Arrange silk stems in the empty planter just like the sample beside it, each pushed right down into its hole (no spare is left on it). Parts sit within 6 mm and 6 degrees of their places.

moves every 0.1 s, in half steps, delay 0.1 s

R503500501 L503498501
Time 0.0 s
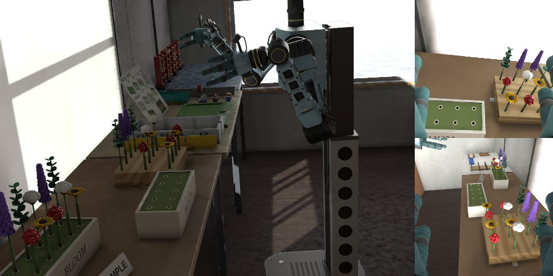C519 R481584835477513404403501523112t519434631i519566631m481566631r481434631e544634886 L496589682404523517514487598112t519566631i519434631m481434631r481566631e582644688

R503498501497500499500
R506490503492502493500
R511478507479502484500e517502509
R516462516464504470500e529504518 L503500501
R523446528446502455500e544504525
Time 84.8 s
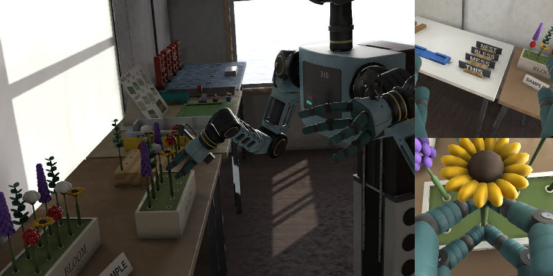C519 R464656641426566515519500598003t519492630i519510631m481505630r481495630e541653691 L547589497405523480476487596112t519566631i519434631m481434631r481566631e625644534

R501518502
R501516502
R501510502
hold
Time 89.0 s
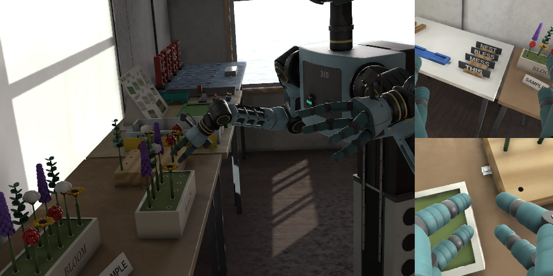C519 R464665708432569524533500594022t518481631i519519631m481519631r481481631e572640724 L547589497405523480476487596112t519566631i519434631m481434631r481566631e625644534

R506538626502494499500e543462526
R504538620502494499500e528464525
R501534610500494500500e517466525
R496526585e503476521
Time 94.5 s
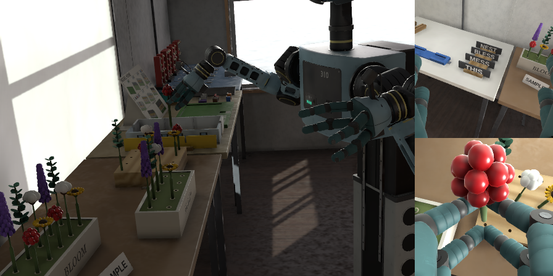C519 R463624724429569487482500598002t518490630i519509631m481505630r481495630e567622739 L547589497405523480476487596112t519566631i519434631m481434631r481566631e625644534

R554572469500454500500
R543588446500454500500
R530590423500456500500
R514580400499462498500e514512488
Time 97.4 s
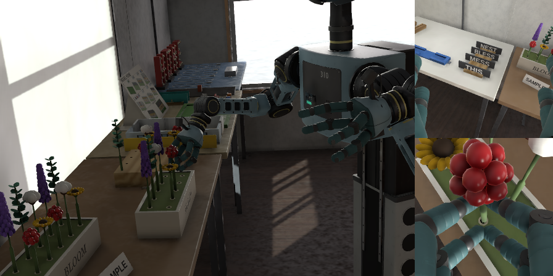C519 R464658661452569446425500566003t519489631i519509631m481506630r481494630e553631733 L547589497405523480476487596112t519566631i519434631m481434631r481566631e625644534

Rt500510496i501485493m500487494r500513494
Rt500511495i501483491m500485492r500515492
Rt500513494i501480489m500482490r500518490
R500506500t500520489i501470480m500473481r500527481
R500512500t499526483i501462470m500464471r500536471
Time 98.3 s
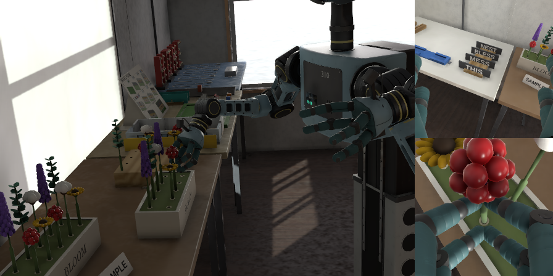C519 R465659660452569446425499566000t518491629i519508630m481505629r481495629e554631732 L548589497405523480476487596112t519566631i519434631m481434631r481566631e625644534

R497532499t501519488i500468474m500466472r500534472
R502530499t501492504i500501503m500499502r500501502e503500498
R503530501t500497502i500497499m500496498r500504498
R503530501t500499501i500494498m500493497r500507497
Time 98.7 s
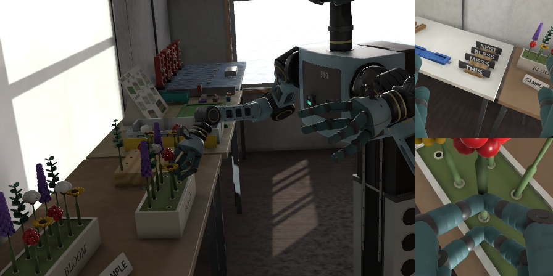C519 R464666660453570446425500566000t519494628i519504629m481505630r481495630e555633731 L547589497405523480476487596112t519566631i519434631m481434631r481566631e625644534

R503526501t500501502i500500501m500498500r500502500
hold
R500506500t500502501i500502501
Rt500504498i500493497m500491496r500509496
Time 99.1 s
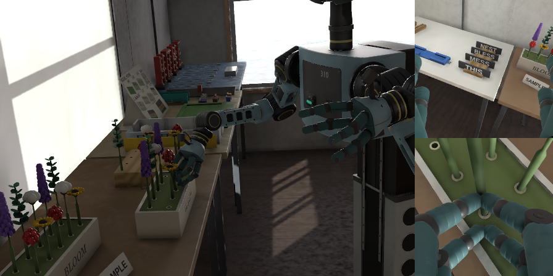C519 R465670660452569446425500566000t519491631i519504631m481507632r481493632e555633731 L547589497405523480476487596112t519566631i519434631m481434631r481566631e625643534

hold
Rt500505498i500491497m500489496r500511496
R503488505500496500500t500503498i500494497m500492496r500508496
R511466515500490500500t500498500i500503500m500500499r500500499
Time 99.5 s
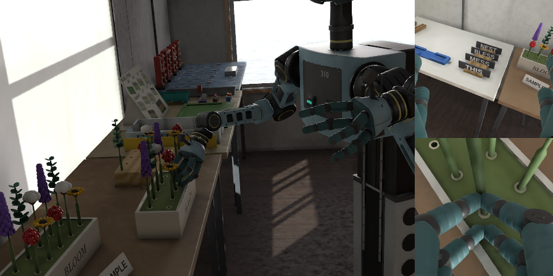C519 R465670661453570446425500566000t519492631i519503630m481506632r481494632e555633731 L547589497405523480476487596112t519566631i519434631m481434631r481566631e625643534

R515448522500484500500t500491500i500513500m500510499r500490499
R516438523500480500500t500490501i500516501m500513500r500487500
R508446509500482500500i500513501
R493464488500486500500m500507500r500493500
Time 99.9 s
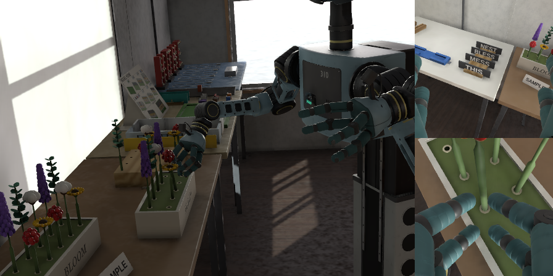C519 R467661664459570441418500558017t519482631i519516631m481516631r481484631e555627735 L547589497405523480476487596112t519566631i519434631m481434631r481566631e625643534

R481482472
R477496465
R482500473
R491500484
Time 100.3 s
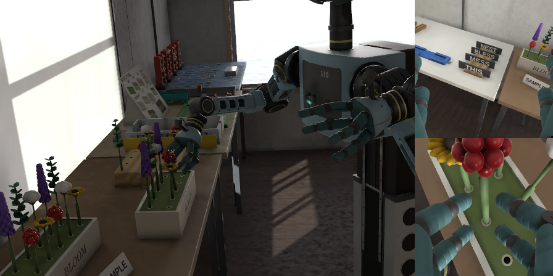C519 R464659658461570440416500555021t519481631i519519631m481519631r481481631e548627735 L547589497405523480476487596112t519566631i519434631m481434631r481566631e625643534

hold
hold
hold
hold
R499500494
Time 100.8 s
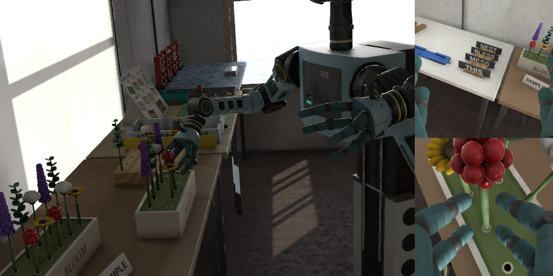C519 R463659658461570440416500555022t519481631i519519631m481519631r481481631e547627734 L547589497405523480476487596112t519566631i519434631m481434631r481566631e625643534

R497500490
R497500490
hold
hold
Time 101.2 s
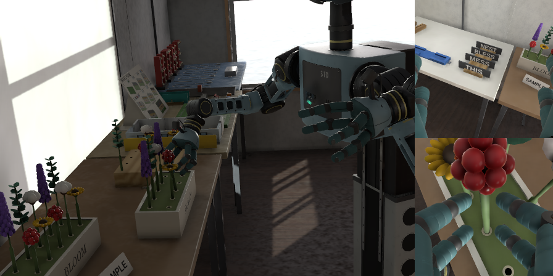C519 R462659656460570440416500555022t519481631i519519631m481519631r481481631e546627734 L547589497405523480476487596112t519566631i519434631m481434631r481566631e625643534

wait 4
R504498502
hold
hold
hold
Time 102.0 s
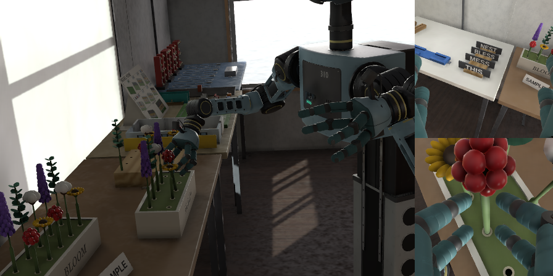C519 R463659656461570440416500555022t519481631i519519631m481519631r481481631e546627734 L547589497405523480476487596112t519566631i519434631m481434631r481566631e625643534

R499500498t500506500i500494500m500495500r500505500
R498500497
Rt500506500i500494500m500495500r500505500
Rt500506500i500494500m500495500r500505500
Rt500506500i500494500m500495500r500505500
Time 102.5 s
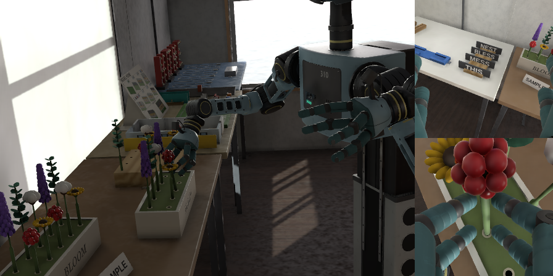C519 R462659656461570440416500555010t519487631i519513631m481515631r481486631e546627734 L547589497405523480476487596112t519566631i519434631m481434631r481566631e625643534

Rt500506500i500497500m500495500r500505500
Rt500501499i500500499m500495500r500505500
Rm500495500r500505500
Ri500499499m500495500r500505500
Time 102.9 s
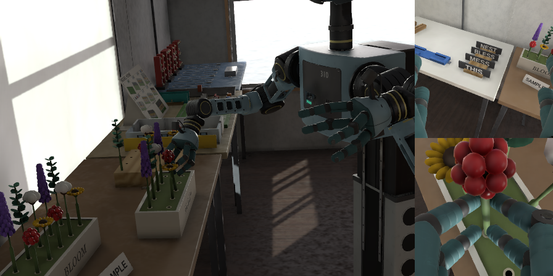C519 R462659656461570440416500555006t519490632i519513632m481509631r481491631e546627734 L547589497405523480476487596112t519566631i519434631m481434631r481566631e625643534

Rt500505498i500493497m500496498r500504498
Rt500511495i500484493m500488493r500512493
Rt500517492i500476488m500480487r500520487
Rt500517491i500474486m500478486r500522486
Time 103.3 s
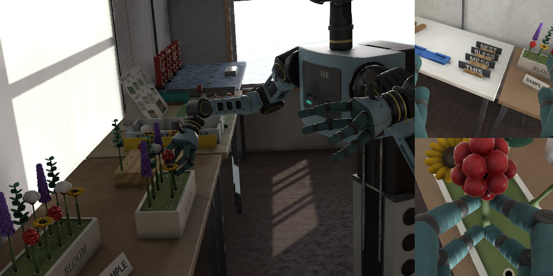C519 R462659656461570440416500555003t519492630i519511631m481506630r481494630e546627734 L547589497405523480476487596112t519566631i519434631m481434631r481566631e625643534

Rm500479487r500521487
Rt500516492
hold
R504496507
R507496512
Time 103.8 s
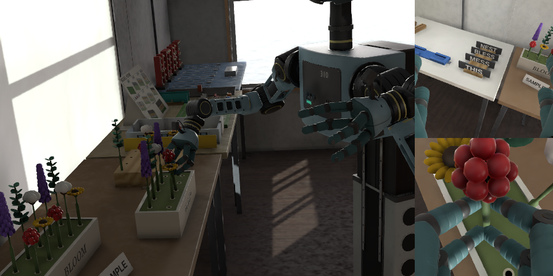C519 R462659656461570440417500555002t519493630i519511631m481505630r481495630e546627734 L547589497405523480476487596112t519566631i519434631m481434631r481566631e625643534

R510496517
R511496519
R511496519
R510496517
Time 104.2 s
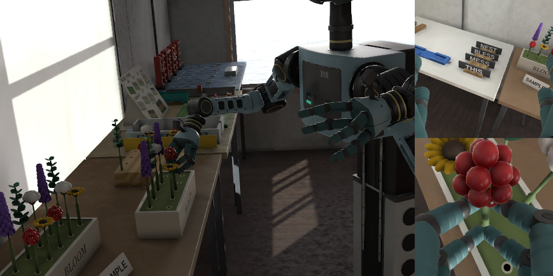C519 R463659659460570440416500555002t519493630i519511631m481505630r481495630e549626735 L547589497405523480476487596112t519566631i519434631m481434631r481566631e625643534

R507496512
hold
hold
hold
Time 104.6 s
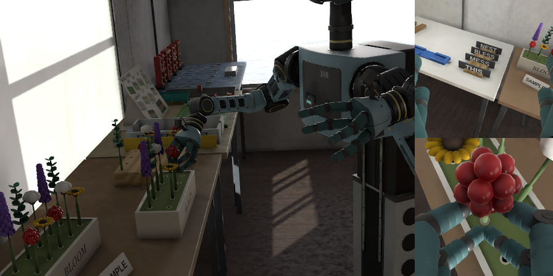C519 R464659661461570440416500555002t519493630i519511631m481505630r481495630e550626735 L547589497405523480476487596112t519566631i519434631m481434631r481566631e625643534

Rt500512494i500480490m500484491r500516491
Rt500504498i500493497m500494497r500506497
Rt500499500i500501500m500501500r500499500
Rt500497500i500503500m500503500r500497500
Rt500495500i500505500m500505500r500495500
Rt500490500i500509499m500510500r500490500
Ri500507500m500510501r500490501
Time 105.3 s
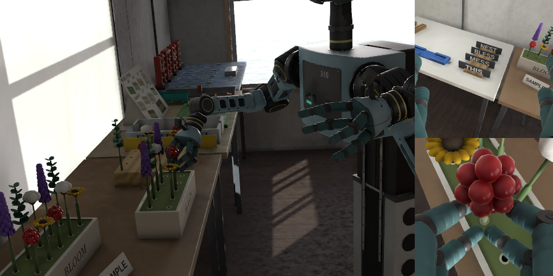C519 R464658661460570440416500555010t519488630i519515631m481509630r481491630e550626735 L547589497405523480476487596112t519566631i519434631m481434631r481566631e625643534

Ri500503500r500492501
hold
hold
R504500502m500502500
R512498516r500499500
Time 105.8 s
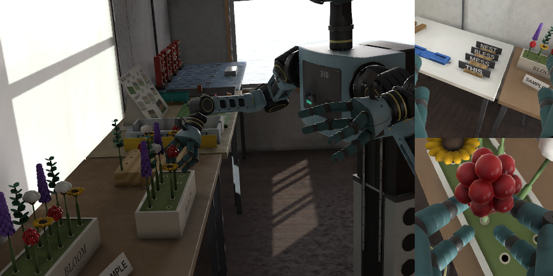C519 R464658661461570440416500555023t519481631i519519631m481518631r481482631e550626735 L547589497405523480476487596112t519566631i519434631m481434631r481566631e625643534

R521496529
R528486541497500502500
R530472545493500504500
R526446541487500510500
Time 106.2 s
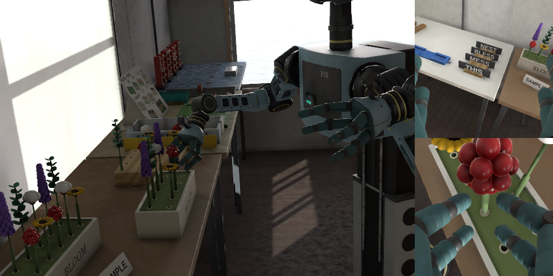C519 R468657666460569439416500555022t519481631i519519631m481519631r481481631e558627736 L547589497405523480476487596112t519566631i519434631m481434631r481566631e625643534

R520424530480500514500
R506408506475500517500e528512493
R492404482473500518500
R473414458473500518500
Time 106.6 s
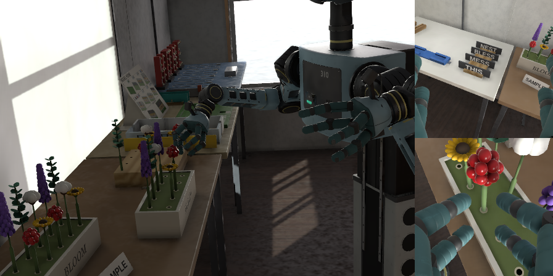C519 R470644670455558432417500555022t519481631i519519631m481519631r481481631e564629735 L547589497405523480476487596112t519566631i519434631m481434631r481566631e625644534

R461430444473500518500
R458454443480498514500
R466472453484498509500
R479486471
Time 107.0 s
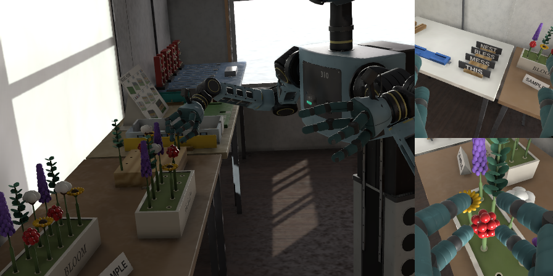C519 R464633662451544425417500555022t519481631i519519631m481519631r481481631e558630734 L547589497405523480476487596112t519566631i519434631m481434631r481566631e625644534

hold
hold
hold
hold
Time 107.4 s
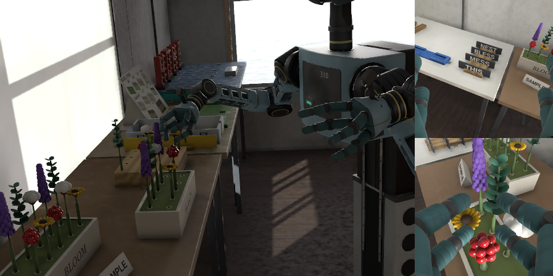C519 R462631658450541423416500555022t519481631i519519631m481519631r481481631e554630733 L547589497405523480476487596112t519566631i519434631m481434631r481566631e625644534

R503500501t500504500i500495500m500496500r500504500
hold
R504500500r500504500
Rt500504500i500495500m500496500r500504500
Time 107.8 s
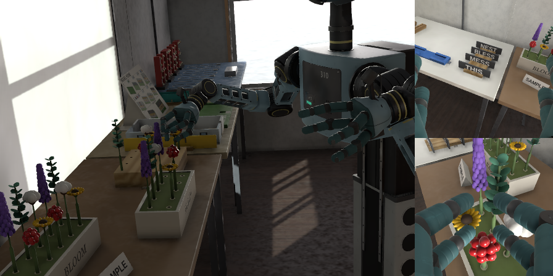C519 R462631658450541423416500555015t519484631i519515631m481516631r481484631e554630733 L547589497405523480476487596112t519566631i519434631m481434631r481566631e625644534

R503506501i500495500m500496500r500504500
R501514502t500504500m500496500r500504500
R501524502t500504500i500495500m500496500r500504500
R501528502i500495500m500496500r500504500
